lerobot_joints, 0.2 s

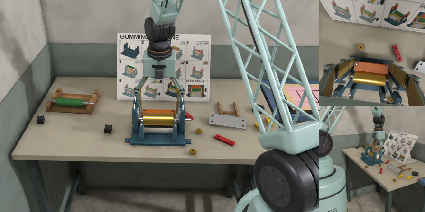R joints 63 37 116 0 27 27, 337 -605 886, 0 0 -100, -100 0 0, 139. Torso joints 98. Base. Camera 319 509 1627, 1 -84 -55, -100 -2 1
{"j1.pos": 63.1, "j2.pos": 36.5, "j3.pos": 116.1, "j4.pos": -0.2, "j5.pos": 27.5, "j6.pos": 27.4, "grip.pos": 79, "t1.pos": 97.6, "forward.pos": 0.0, "left.pos": 0.0, "turn_left.pos": 0.0}

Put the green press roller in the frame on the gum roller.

{"j1.pos": 63.1, "j2.pos": 35.9, "j3.pos": 116.0, "j4.pos": -0.1, "j5.pos": 28.3, "j6.pos": 27.4, "grip.pos": 79, "t1.pos": 97.7, "forward.pos": 0.1, "left.pos": -0.1, "turn_left.pos": 0.0}
